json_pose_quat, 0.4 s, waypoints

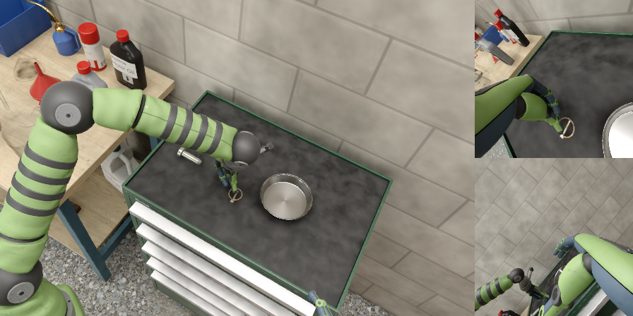R 579 0 256, -15 98 -11, 99 16 6, 118, tips 15 -28 141, 23 110 144, 6 110 144. L 602 409 44, 7 -24 -97, 28 -93 24, 17, tips 15 -25 147, 23 -57 144, 6 -57 144. Camera 400 -144 1031, 20 53 -82, 96 -26 7
{"right": {"position": [0.579, 0.000, 0.256], "rotation": [0.494, -0.468, -0.578, -0.450], "gripper": 0.118, "thumb": [0.015, -0.028, 0.141], "index": [0.023, 0.110, 0.144], "middle": [0.006, 0.110, 0.144]}, "left": {"position": [0.602, 0.409, 0.044], "rotation": [0.122, 0.982, 0.145, 0.016], "gripper": 0.017, "thumb": [0.015, -0.025, 0.147], "index": [0.023, -0.057, 0.144], "middle": [0.006, -0.057, 0.144]}}

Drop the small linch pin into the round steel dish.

{"right": {"rotation": [0.494, -0.467, -0.578, -0.451]}, "left": {"position": [0.607, 0.411, 0.020], "rotation": [0.122, 0.982, 0.145, 0.017], "thumb": [0.015, -0.025, 0.146], "middle": [0.006, -0.057, 0.143]}}
